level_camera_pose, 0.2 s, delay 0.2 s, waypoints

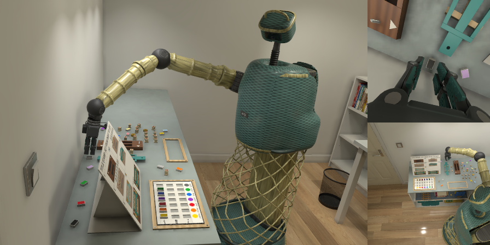R -417 743 1374, -16 99 0, 28 5 -96, 34. Base. Camera 799, 3 37 93, 100 -9 0
R396686594484599500528505404034 B500500500

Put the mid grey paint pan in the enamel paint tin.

R396690593484599500528505404027
